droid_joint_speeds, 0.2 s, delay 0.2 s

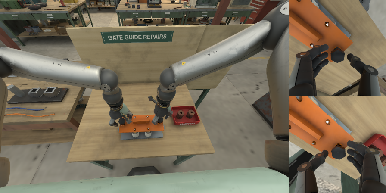R joints 116 21 -129 123 -53 6 -129, 417 -109 969, 0 0 -100, 69 -72 0, 50, tips 0 -35 145, 23 33 146, 0 33 147, -23 33 147. L joints 105 27 -115 122 -69 1 130, 417 111 969, 1 1 -100, -60 80 0, 50, tips 0 35 145, 23 -33 146, 0 -33 147, -23 -33 147. Torso joints 801. Base. Camera 133 -4 1523, 64 -4 -77, -6 -100 0

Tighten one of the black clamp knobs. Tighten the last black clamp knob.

[0.00, 0.00, 0.00, 0.00, 0.00, 0.00, 0.00, 0.82, 0.000, 0.034, 0.000, 0.000, -0.032, 0.000, 0.000, -0.034, 0.000, 0.000, -0.034, 0.000, 0.00, 0.00, 0.00, 0.00, 0.00, 0.00, 0.00, 0.82, 0.000, -0.034, 0.000, 0.000, 0.035, 0.000, 0.000, 0.034, 0.000, 0.000, 0.032, 0.000, 0.000, 0.000, 0.000, 0.00]
